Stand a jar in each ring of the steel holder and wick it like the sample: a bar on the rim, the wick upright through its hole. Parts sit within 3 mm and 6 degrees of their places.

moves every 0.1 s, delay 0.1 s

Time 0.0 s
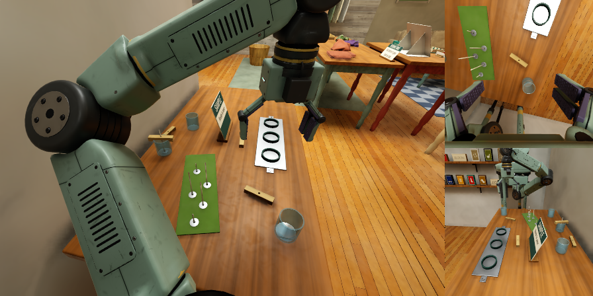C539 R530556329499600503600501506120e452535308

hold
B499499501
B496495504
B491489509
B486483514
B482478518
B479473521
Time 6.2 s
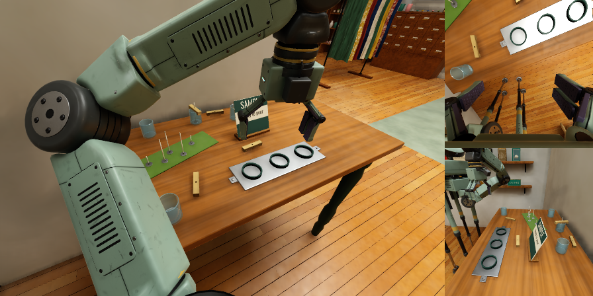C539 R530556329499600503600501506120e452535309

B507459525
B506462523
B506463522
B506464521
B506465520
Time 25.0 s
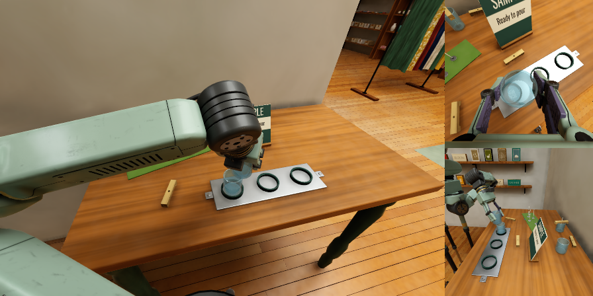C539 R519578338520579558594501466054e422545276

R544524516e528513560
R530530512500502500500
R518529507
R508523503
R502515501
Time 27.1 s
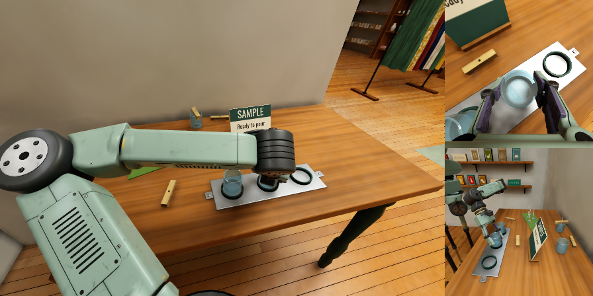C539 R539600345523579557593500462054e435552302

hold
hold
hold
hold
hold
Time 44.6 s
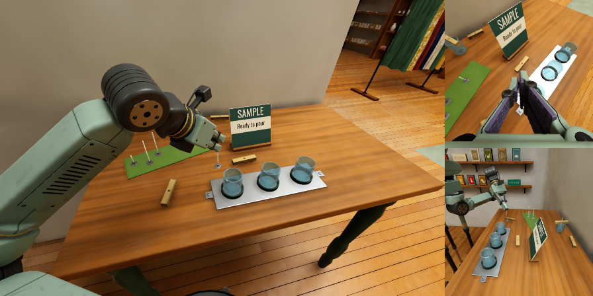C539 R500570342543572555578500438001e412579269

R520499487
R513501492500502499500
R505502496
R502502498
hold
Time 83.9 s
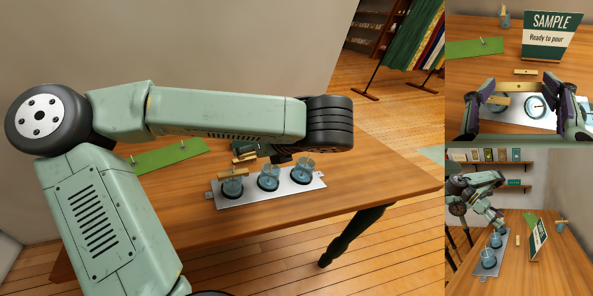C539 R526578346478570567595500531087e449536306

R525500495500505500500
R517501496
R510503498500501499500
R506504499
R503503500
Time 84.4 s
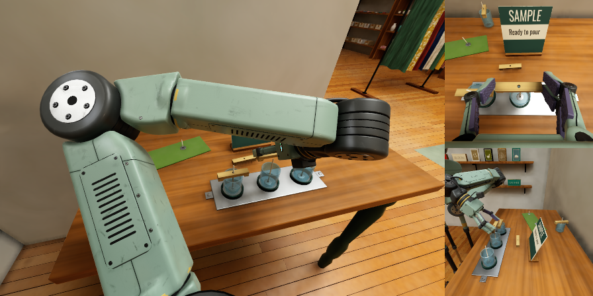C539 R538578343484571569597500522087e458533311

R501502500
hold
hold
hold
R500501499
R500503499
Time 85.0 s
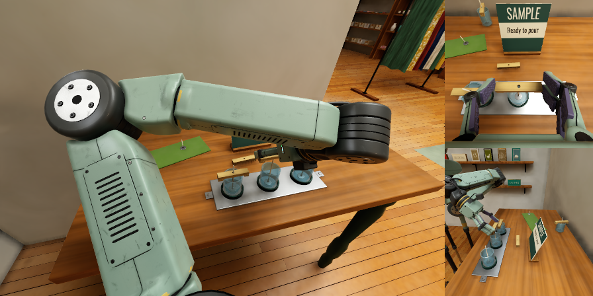C539 R538579343485571569598500522087e458533311

R500505499
R499506500
R499506500
R500506500
R501506500
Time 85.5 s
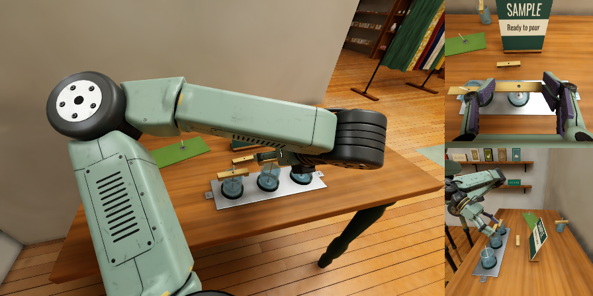C539 R538582343484570569598500522087e458534311

R500506500
R500506500
R500505500
R500505500500501500500
R500506500
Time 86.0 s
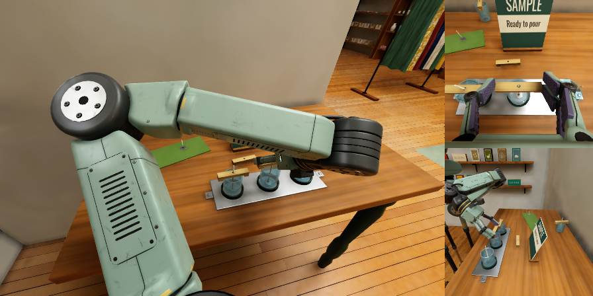C539 R538584343484570569598500522087e459534312

R499506500
R500506499
R500506499
R500506500
R500505500
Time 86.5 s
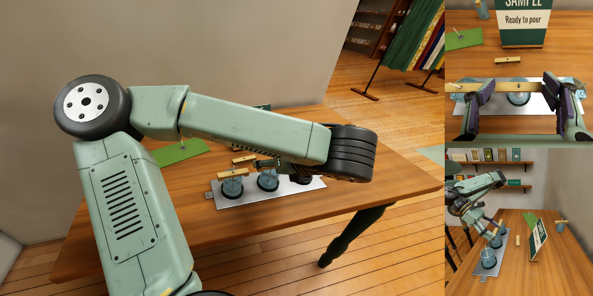C539 R538588343485570569598500521087e458535313

R500505500
R500505500
hold
hold
hold
R500500500500500500510
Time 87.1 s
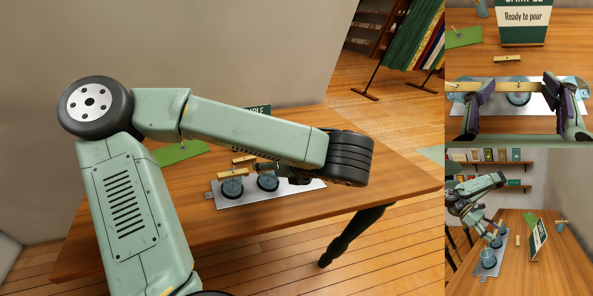C539 R538590343485570569598500521087e459536313

hold
hold
hold
hold
hold
R499491502
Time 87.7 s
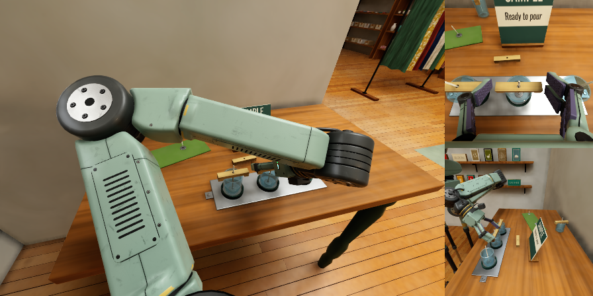C539 R538590343485570569598500521098e459536313

R496483505
R488483517497499499500
R480491530495498499505e478515495
R475505537491497498500
R476517536488496497500
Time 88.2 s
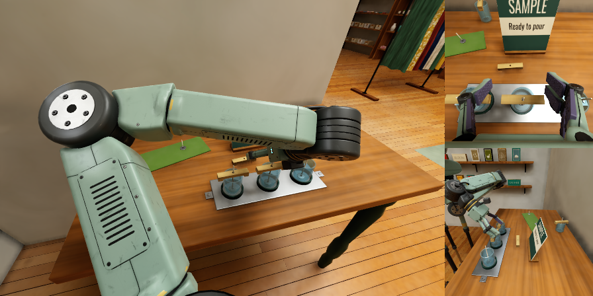C539 R535584348485572567598500522098e453538311

R480526532487495496500
R485531526489496496500
R490529517493498498500
R494524511496499499500
R497516505
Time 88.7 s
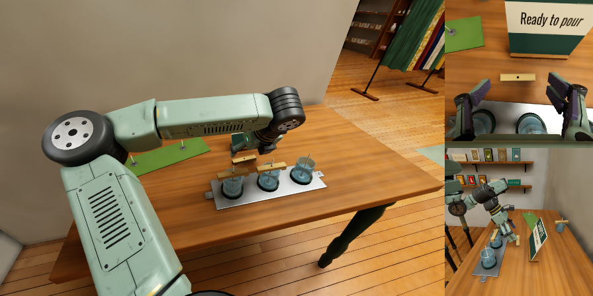C539 R524597365485586549596500529103e446550312

R499510502
R500506501500500500500
R500503501
hold
hold
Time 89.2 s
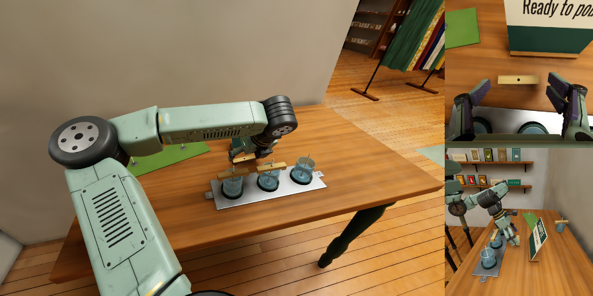C539 R524602367485587548596500529103e446552313

hold
R499506505500500500496
R498512509500500500493
R497514510
R498510508
R499505504
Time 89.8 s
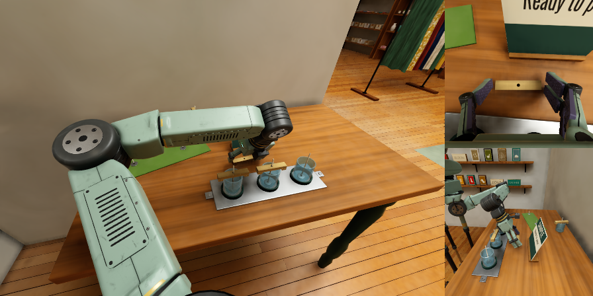C539 R523607370485587548596500529096e445554314

hold
hold
R500500500500499500485
hold
R500500501500500500500
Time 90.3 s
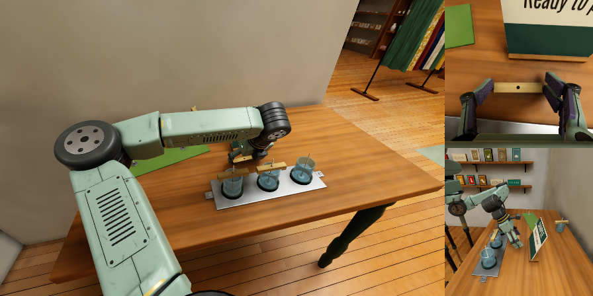C539 R523607371485586548595500530091e445555314

hold
hold
hold
R504492498500500500504
R509483495
R521474490500501500500
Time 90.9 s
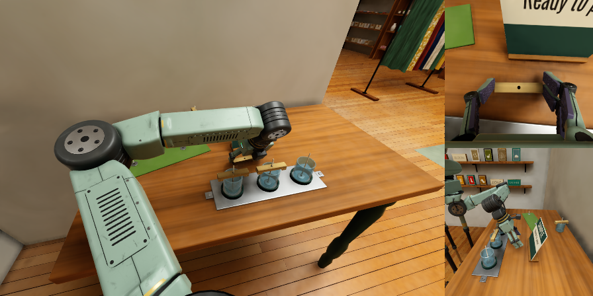C539 R523606370485586548595500530087e446555314

R531471486
R539470483500502500500
R540473482500502500500
R542475481500503500500
R542477481500503500500
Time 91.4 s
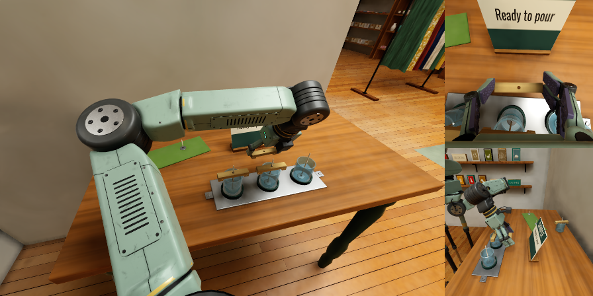C539 R536594364486586548596500528087e458546319

R542478481500503500500
R541479482500503500500e536488508
R533484485
R526489488
R518493492
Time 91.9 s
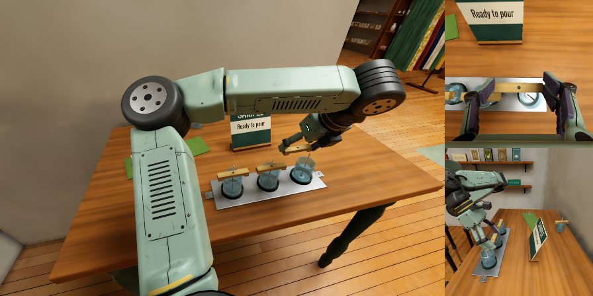C539 R559581354488586549597501523087e477538323

R512497495500501500500
R508499497
R506501497
hold
R501502499
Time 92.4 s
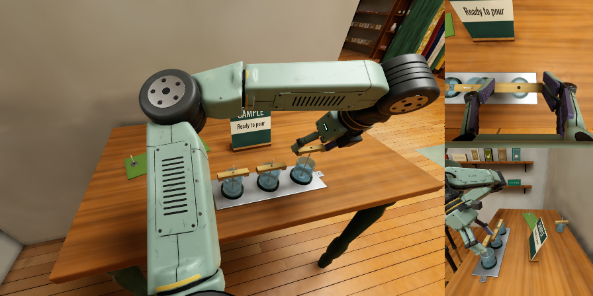C539 R566579351488586549598500522087e483536323

hold
hold
hold
hold
R500502500
R500505500
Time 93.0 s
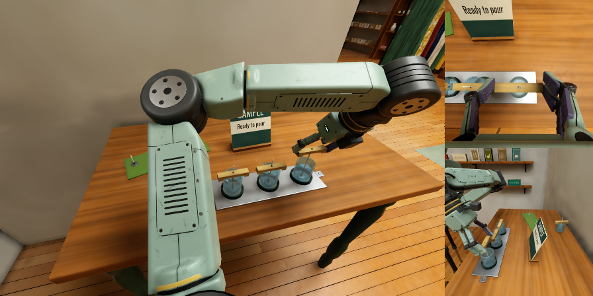C539 R566580350489586549598500522087e483536324

R500506500500499500500
R500506500
R500505500
R500505500
R500506501
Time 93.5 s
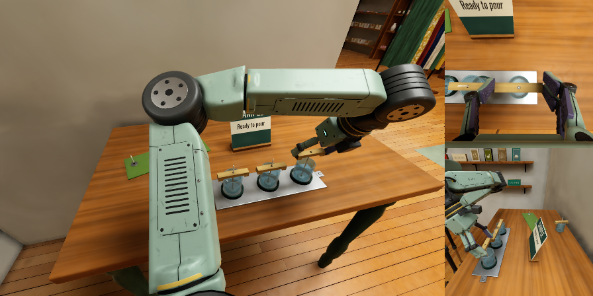C539 R566583350488586549597500523087e483537324

R500506501
R500506500
R500505500
R500506500
R500506500
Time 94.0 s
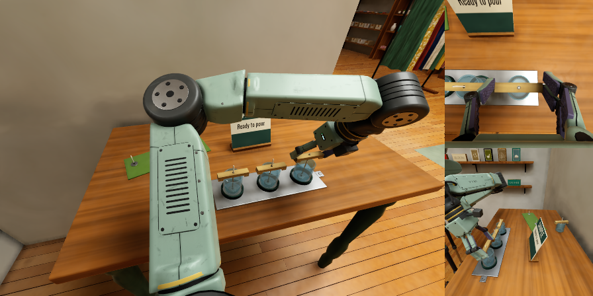C539 R566586351488586549597500523087e483538325

R500506500
R500506500
R500506500
R500506500
R500505500
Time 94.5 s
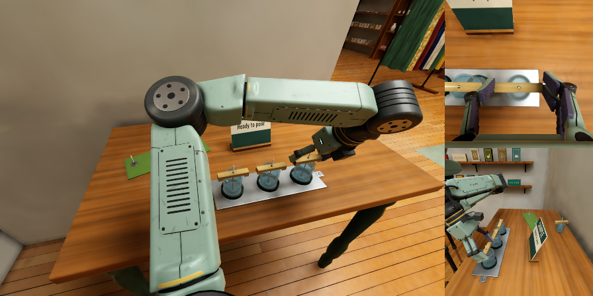C539 R566589351488586549597500523087e483540325

R500505500
hold
R500501500
hold
hold
R500500500500500500510
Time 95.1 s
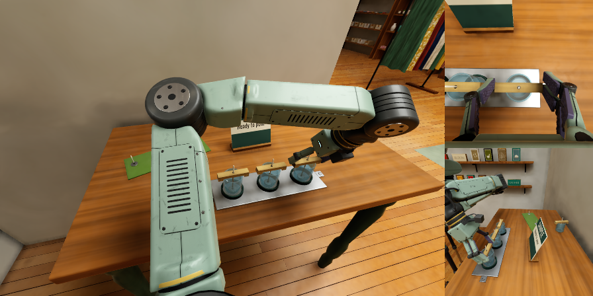C539 R566591351488586549597500523087e483540326

hold
hold
hold
hold
hold
R500491499
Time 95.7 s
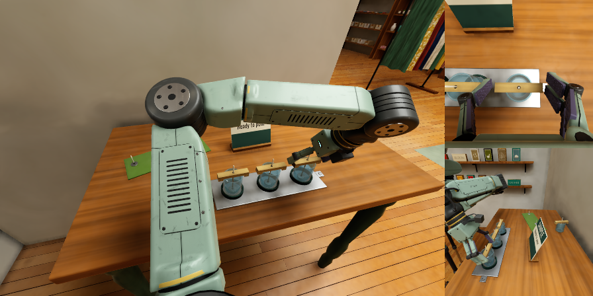C539 R566591351488586549597500523097e483540326

R501480497
R502466492
R503458487e506484492
R505456481
R506459478
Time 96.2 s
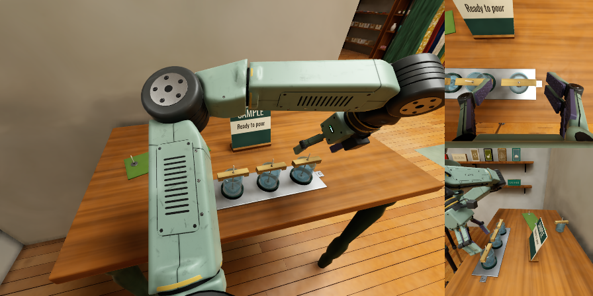C539 R567576347488586549597500523097e484535323

R505470480
R503480486
R502488492
R501494495
R501498498e502502502
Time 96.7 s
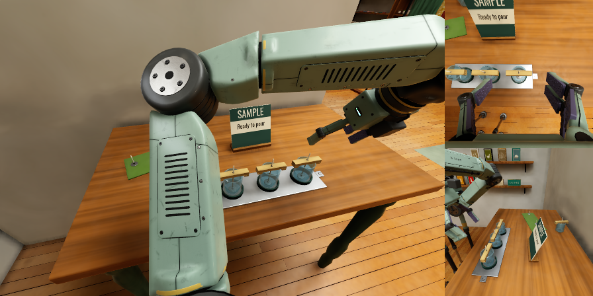C539 R569564339488586549597500523097e488528319

hold
hold
hold
hold
hold
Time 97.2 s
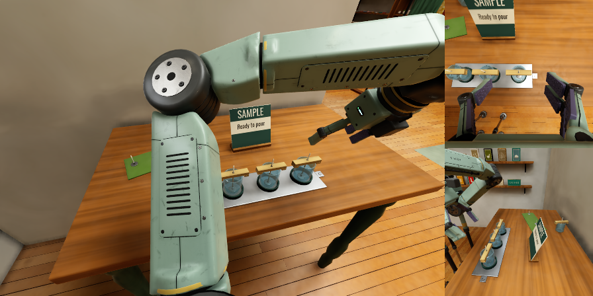C539 R569563338488586549597500523097e488529319

hold
hold
hold
hold
hold
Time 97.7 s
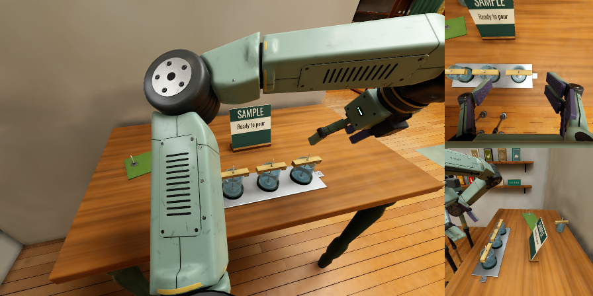C539 R569563338488586549597500523097e488529319

done
